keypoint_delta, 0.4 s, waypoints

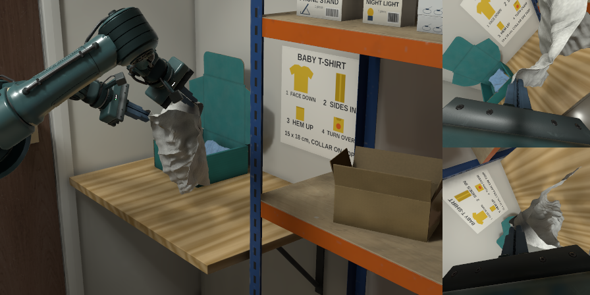R -80 403 1592, 48 61 63, -62 75 -26, 2. L -209 476 1714, 76 51 41, -9 70 -71, 2. Base. Camera 754, 0 31 95, 100 1 0

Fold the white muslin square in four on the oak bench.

R498514494499503497498502497 L499484510488507511491512502 B500500500
